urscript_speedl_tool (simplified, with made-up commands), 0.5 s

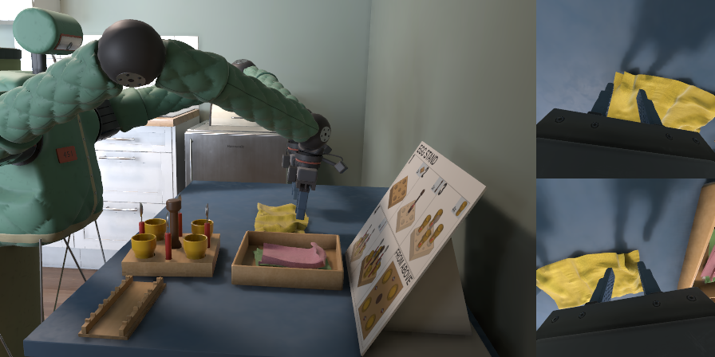R 87 364 1249, -12 99 1, -2 0 -100, 41. L 88 369 1458, -3 100 0, 2 0 -100, 41. Base. Camera 419, 0 22 98, 100 -2 0

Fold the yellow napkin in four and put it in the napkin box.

right: speedl(in_tool([0.001, -0.104, -0.010, 0.00, -0.06, -0.04]), a=5)
right: rq_move(167)
left: speedl(in_tool([-0.098, 0.002, -0.005, -0.01, 0.24, 0.00]), a=5)
left: rq_move(166)
set_base([0.000, 0.000, 0.000])
